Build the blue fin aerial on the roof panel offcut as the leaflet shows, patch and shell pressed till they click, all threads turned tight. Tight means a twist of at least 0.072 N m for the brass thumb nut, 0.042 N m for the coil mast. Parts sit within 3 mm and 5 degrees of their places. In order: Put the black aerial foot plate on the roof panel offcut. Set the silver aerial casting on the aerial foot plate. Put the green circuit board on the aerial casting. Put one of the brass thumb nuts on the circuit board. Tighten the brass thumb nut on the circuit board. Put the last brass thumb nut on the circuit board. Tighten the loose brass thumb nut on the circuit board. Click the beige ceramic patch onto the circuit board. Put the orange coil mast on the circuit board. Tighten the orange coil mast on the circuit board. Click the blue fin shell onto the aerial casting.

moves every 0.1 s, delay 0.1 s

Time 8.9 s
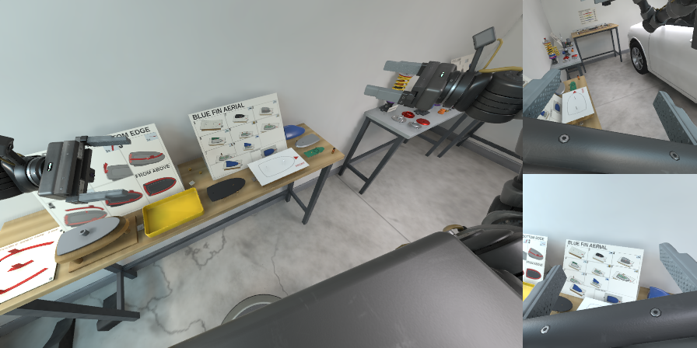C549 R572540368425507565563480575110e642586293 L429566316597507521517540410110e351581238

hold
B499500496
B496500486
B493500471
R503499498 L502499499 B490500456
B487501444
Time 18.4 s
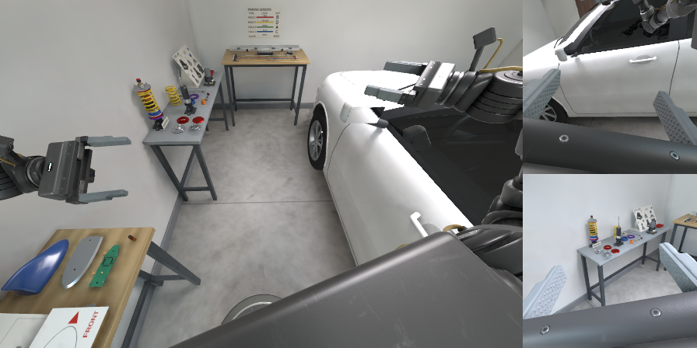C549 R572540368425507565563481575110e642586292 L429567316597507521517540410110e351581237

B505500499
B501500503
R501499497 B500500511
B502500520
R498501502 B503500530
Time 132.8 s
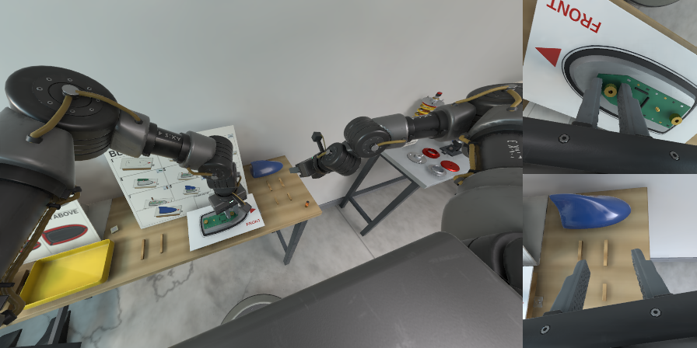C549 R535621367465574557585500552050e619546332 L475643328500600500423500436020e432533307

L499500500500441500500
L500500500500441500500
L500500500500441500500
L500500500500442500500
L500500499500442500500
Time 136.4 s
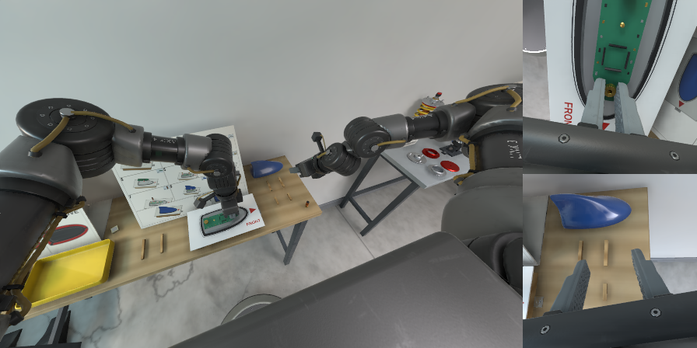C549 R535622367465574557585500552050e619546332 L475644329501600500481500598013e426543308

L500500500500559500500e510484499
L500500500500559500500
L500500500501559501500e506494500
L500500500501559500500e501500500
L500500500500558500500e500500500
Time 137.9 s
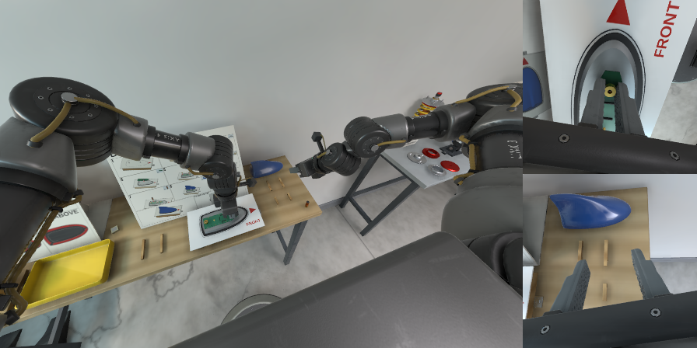C549 R535621367465574557585500552050e619546332 L474643328500600500504500400013e430536308

L500500500500560500500
L500500500499560500500
L500500500500559501500
L500500500500550501500
L500500500500529500500
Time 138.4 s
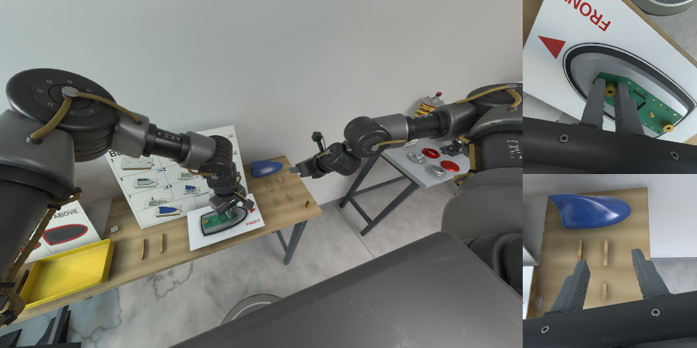C549 R535621367465574557585500552050e619546332 L474643329500600500420500440013e432533307

hold
hold
L500500500500500500500
L500500500500500500510
L500500500500500500507
hold
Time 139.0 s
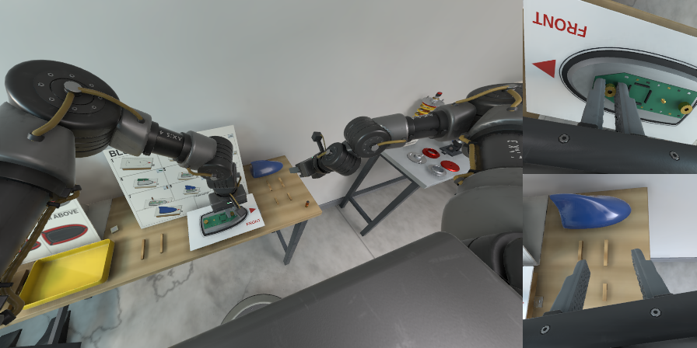C549 R535621367465574557585500552050e619546332 L475643328500600500408500462013e434531307

hold
L500500500500491500500
L500500500500469500500
L499500500500450500500
L499500499500442500500
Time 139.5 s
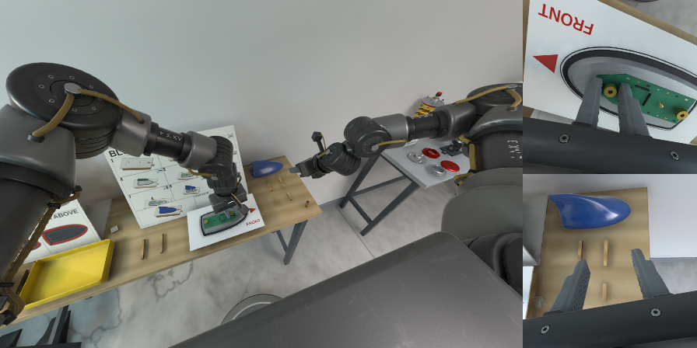C549 R535621367465574557585500552050e619546332 L475643329500600500416500445020e433533307

L499500499500440500500
L500500498500440500500
L500499499500440500500
L500500500500441500500
L500501500500441500500
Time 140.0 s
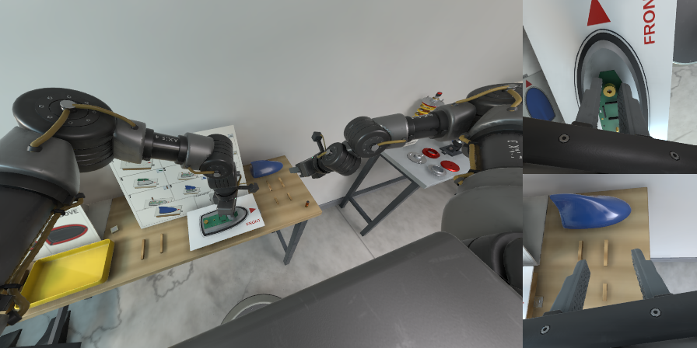C549 R535621367465574557585500552050e619546332 L474643328500600500507500400020e427541308

L500500500501441500500
L500500500501440500500
L500500500500440500500
L500500500500441500500e498506500
L500500500500441500500e500499500
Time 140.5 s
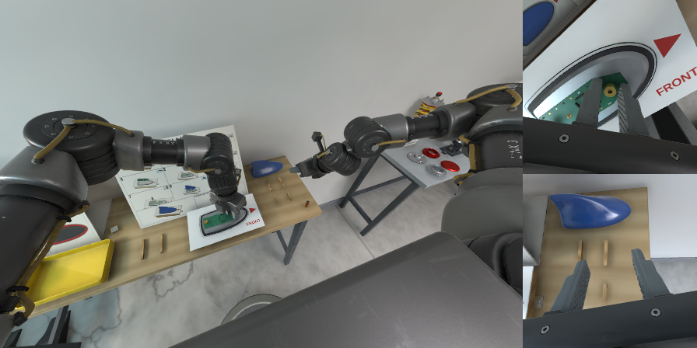C549 R535621367465574557585500552050e619546332 L475643329500600500595500468020e423549308

L500500498500441500500e500498500
L499499498500440500500e499501499
L500500499500440500500e500500500
L500500500500441500500e501499500
Re500500500 L499500499500440500500e502497500
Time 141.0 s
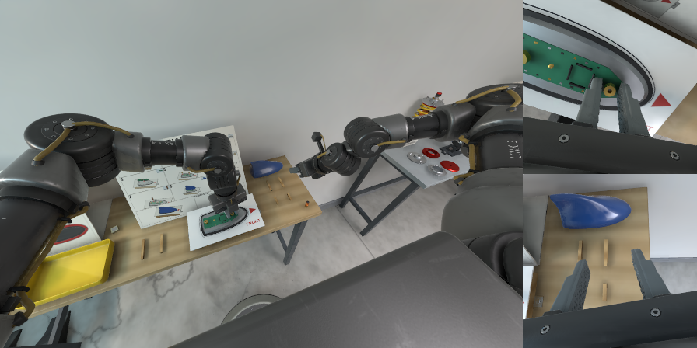C549 R535621367465574557585500552050e619545332 L475643329501600500574500567020e423549308

Re500500500 L499500499500440500500e500499500
L500500499500440500500e501501500
L500499500500441500500e501500500
L500500500500450500489
L500501500500471500500
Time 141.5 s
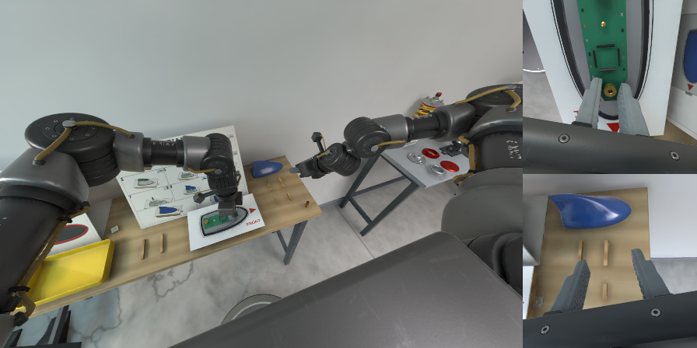C549 R535622367465574557585500552050e619546332 L475644328500600500487500599020e423549308

L500500500500490500500
hold
L500500500500509500500
L500500500500531500500
L500500500500550500506e506487500
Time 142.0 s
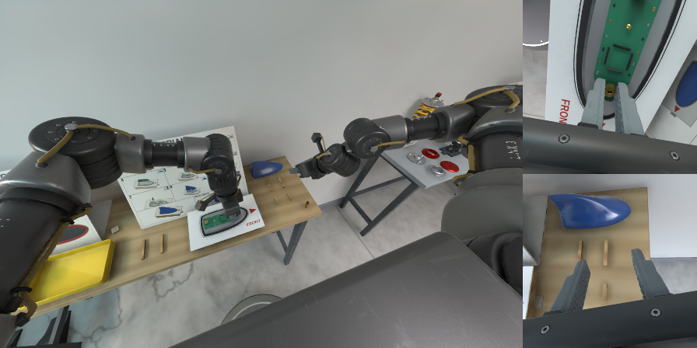C549 R535622367465574557585500552050e619546332 L474644328500600500466500594013e423551308

L500500500500558500500
L500500500500559500500
L500500500500560500500e507484500
L500500500500560501500
L500500500500559501500
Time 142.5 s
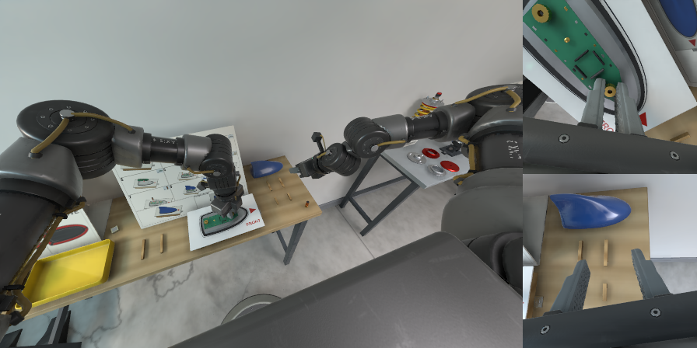C549 R535622367465574557585500552050e619546332 L475644328501600500560500580013e426543308

L500500500500560500500
L500500500500560500500
L500500500500560500500e506492499
L500500500500559500500e502496499
L500500500500559500500e503500500
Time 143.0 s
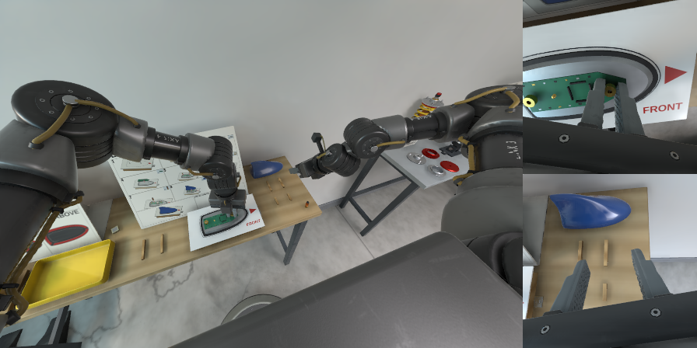C549 R535622367465574557585500552050e619546332 L475644329500600500597500475013e430536308

L500500500500560501500e499500500
L500500500500560501500
L500500500500559500500e499500500
L500500500500559500500e497501500
L500500500500560500500e498501500
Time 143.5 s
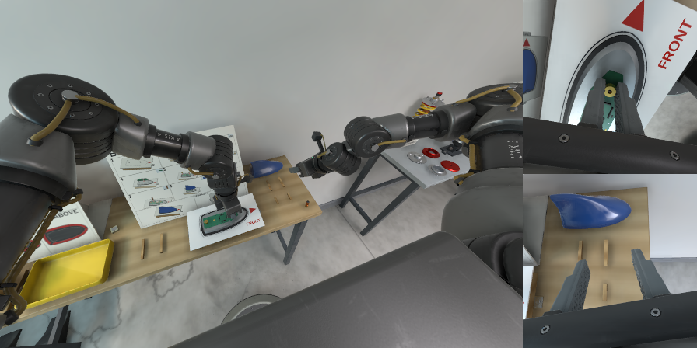C549 R535621367465574557585500552050e619546332 L474644328500600500535500406013e430536308

L500500500500561500500e499501500
L500500500500560500500e501499500
L500500500500559500500
L500500500500559501500
L500500500500551501500
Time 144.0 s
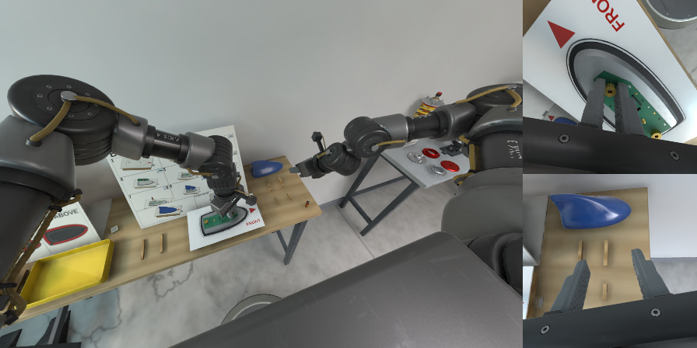C549 R535621367465574557585500552050e619546332 L475644328500600500435500424013e431535308

L500500500500529500500
hold
hold
L500500500500500500510
L500500500500500500507
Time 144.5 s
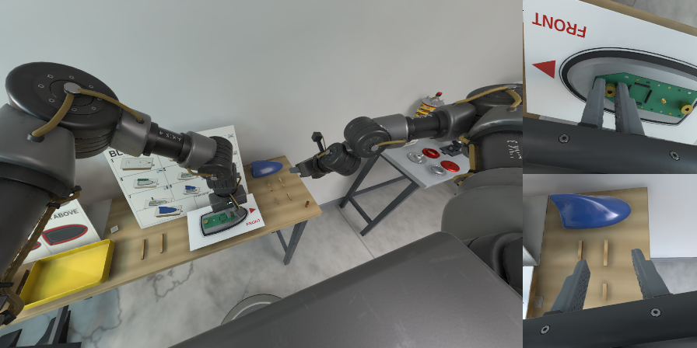C549 R535621367465574557585500552050e619546332 L475644328500600500407500463013e433532307

hold
hold
L500500500500498500500
L500500500500480500500
L500500500500458500500
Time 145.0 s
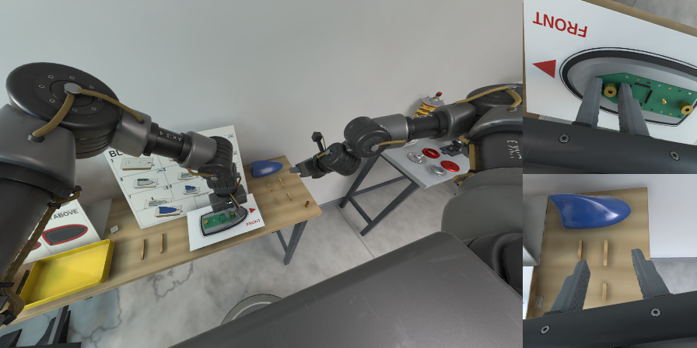C549 R535621367465574557585500552050e619546332 L475644328500600500409500459020e433532307

L499500499500444500500
L499500500500441500500
L499500499500441500500
L500500499500441500500
L500500499500441500500
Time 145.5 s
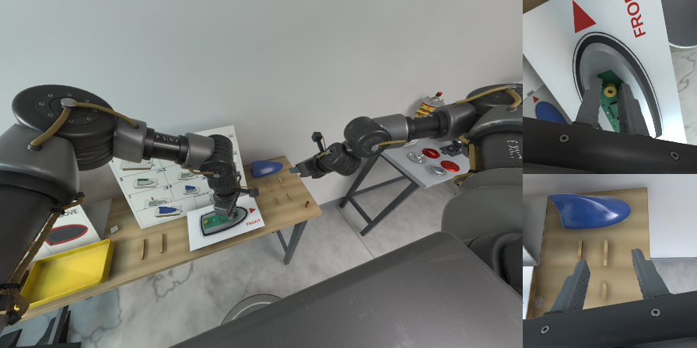C549 R535621367465574557585500552050e619546332 L474644328500600500485500401020e428539308

L500500500500440500500
L500500501501440500500
L500500500501441500500
L500500499500441500500
L500500499500441500500e497508500
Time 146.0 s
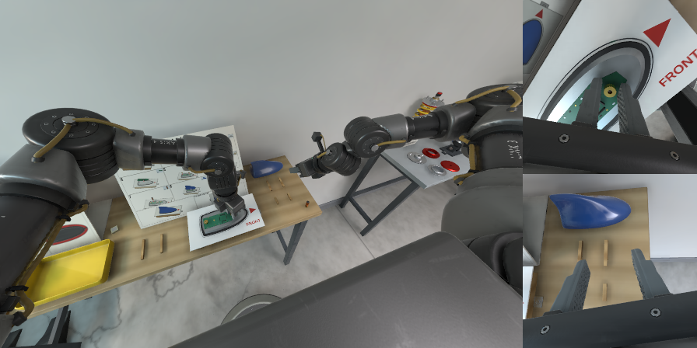C549 R535621367465574557585500552050e619546332 L474644328500600500579500439020e424547308

L500500500500440500500e500500500
L500500499500440500500e500499500
Re500500499 L499500498500440500500e500499500
L499500499500441500500e500499500
L500500500500440500500e501500500
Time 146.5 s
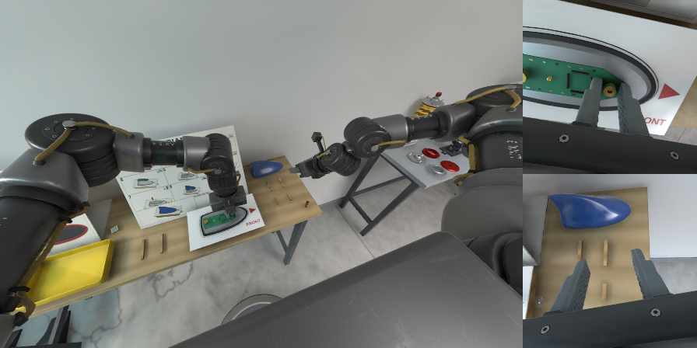C549 R535622367465574557585500552050e619546332 L474644328500600500592500540020e423550308

L500500499500440500500e500500500
L499500498500440500500e500499500
L499499499500440500500e500500500
L500499500500441500500e500499501
L500500500500442500488e501500500
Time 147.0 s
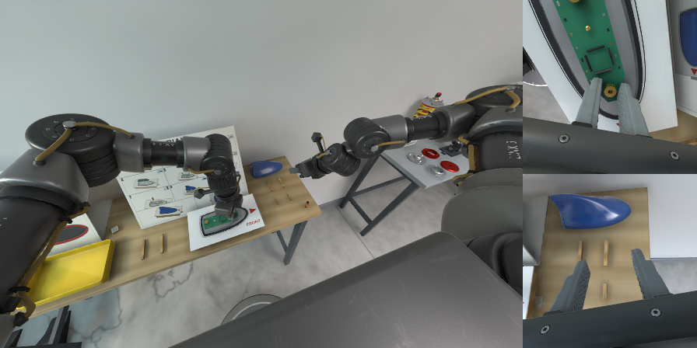C548 R535622367465574557585500552050e619546332 L474644328500600501508499600020e423550308

L500500500500460500500
L500500500500483500500
hold
hold
hold
L500500500500501499500
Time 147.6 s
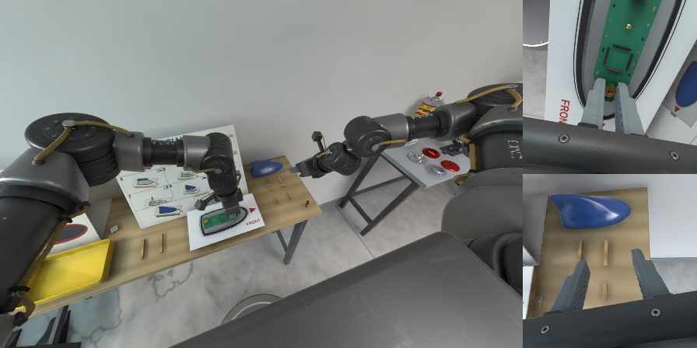C549 R535621367465574557585500552050e619546332 L474643328500600500463499593013e423549308

L500500500500519500504e503494500
L500500500500542500500
L500500500500555500500e507484500
L500500500500559500500
L500500500500559500500
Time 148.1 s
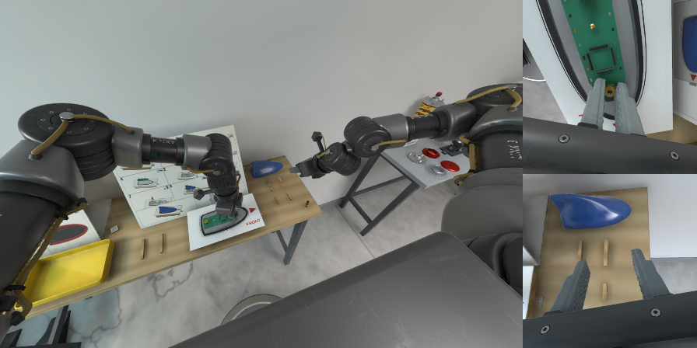C549 R535621367465574557585500552050e619546332 L474643329501600500531500595013e425544308

L500500500500560501500
L500500500500559501500e512485500
L500500500500559501500
L500500500500560500500
L500500500500560500500e504493499
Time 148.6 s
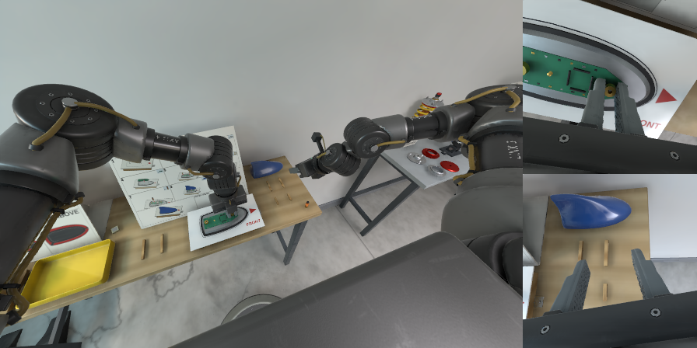C549 R535622367465574557585500552050e619546332 L474644329500600500596500529013e429539308

L500500500500559500500e500501500
L500500500500558500500e500501500
L500500500500559501500e499501500
L500500500500560501500e500500500
L500500500500559500500e501499500
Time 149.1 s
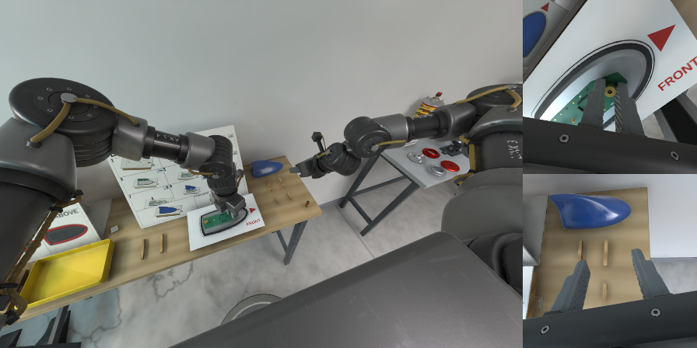C549 R535621367465574557585500552050e619546332 L475644328500600500572500430013e430536308

L500500500500559500500e502498500
L500500500500554500500e500501500
L500500500500547500500
L500500500500539500500e498501500
L500500500500534501500e500504501
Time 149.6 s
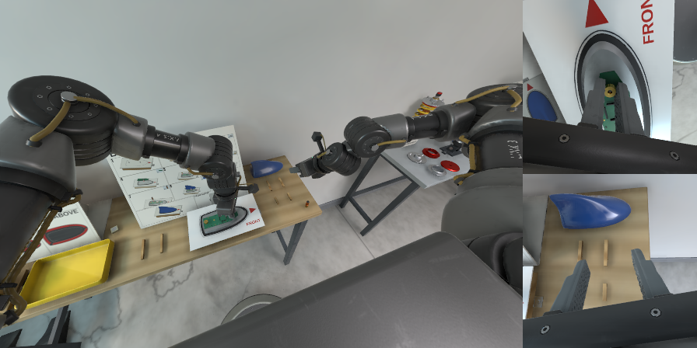C549 R535621367465574557585500552050e619546332 L475644328500600500485500401013e430536308

L500500500500530501500
L500500500500526500500
L500500500500517500500e500501500
L500500500500508500500
hold
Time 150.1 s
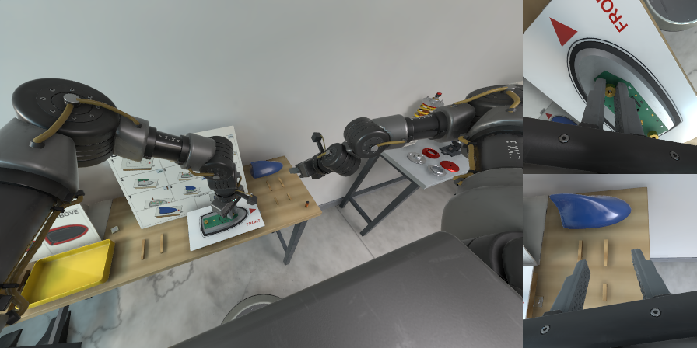C549 R535622367465574557585500552050e619546332 L474644328499600500446500416012e430537308

hold
L500500500500500500510
L500500500500500500508
hold
L499500499
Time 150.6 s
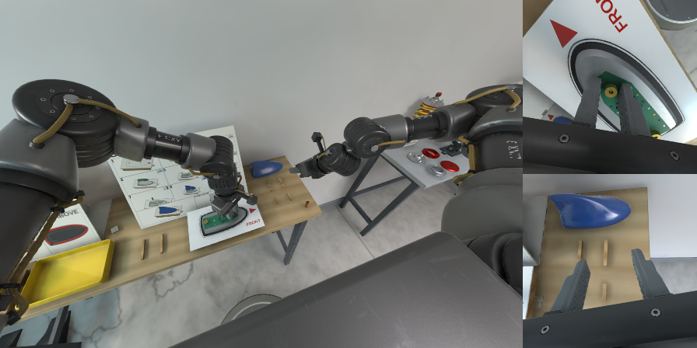C549 R535622367465574557585500552050e619546332 L475644328500600500445500417020e430537308

hold
hold
L499495500
L498489499500499500500
L492484499500493498500
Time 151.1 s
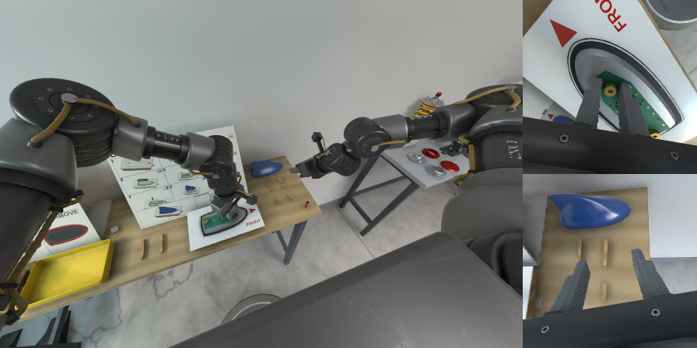C549 R535622367465574557585500552050e619546332 L474643328500600500445500416020e430537308

L484483498501485495503
L472487497501477492500
L464492496502471490505
L460496495502467490500
L460497495503467490500
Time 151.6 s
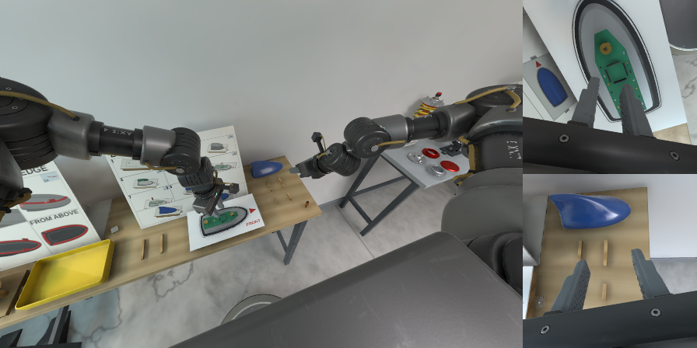C549 R535622367465574557585500552050e619546332 L462637327511599505479507403025e411534303

L460497496503466490500
L460498496504467490504
L459499496504467490500e448508466
L458499496505467491500
L457498497506467492500
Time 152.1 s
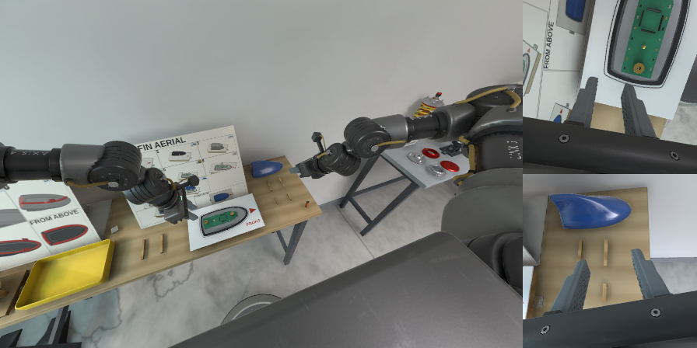C549 R535622367465574557585500552050e619546332 L441635325521595521540511409029e381538289

L457499496506467492504
L456500496507466493500
L455500496507466494500
L454499496508467495500e476506467
L453499496508466495500e480504470
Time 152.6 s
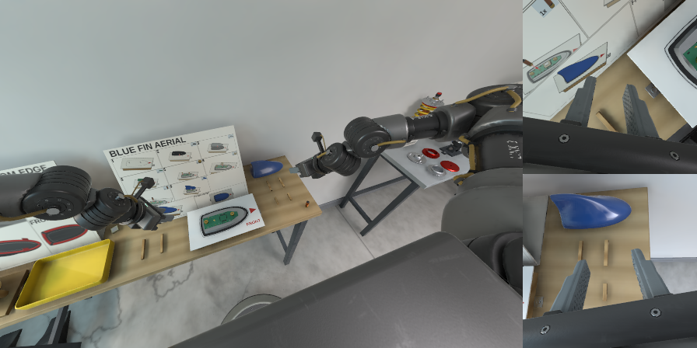C549 R535622367465574557585500552050e620546332 L416635323511588546589512456033e359544266

L452500495508466496500
L452501494508466497503
L451501494509466498500
L450501493509466498500
L450501493509467498500e496501490
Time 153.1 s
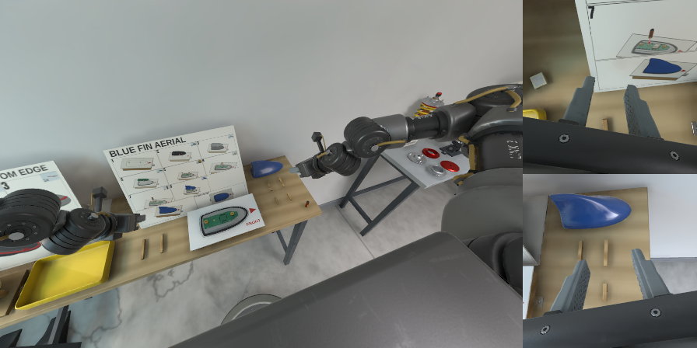C549 R535622367465574557585500552050e619546332 L393635320487581557599509511036e353547255

L450501493508468499500
L455501493508471499500
L463502494507475499500e499510499
L474502495505482500500e501511501
L484501497503489500500e501506502
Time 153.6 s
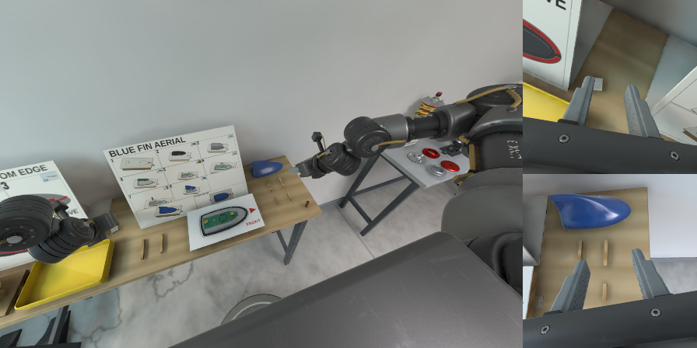C549 R535621367465574557585500552050e619546332 L370636317460574554581501559036e351549251

L493500499
hold
hold
hold
L499503501
L498508502500499500500
